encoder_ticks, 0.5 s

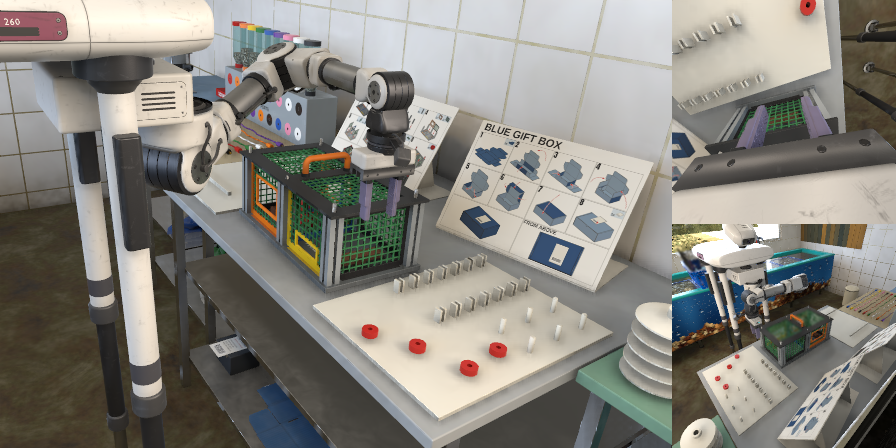R joints -34 110 75 124 66 91 2, 552 -200 991, 0 1 -100, -100 8 0, 47. Torso joints 584. Base. Camera -86 -980 1405, 52 75 -41, 83 -55 6
1661,3296,2901,3459,2794,3085,2070,47,584,0,0,2048

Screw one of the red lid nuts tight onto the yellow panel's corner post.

1881,3274,2990,3380,2858,3052,1552,47,584,0,0,2048
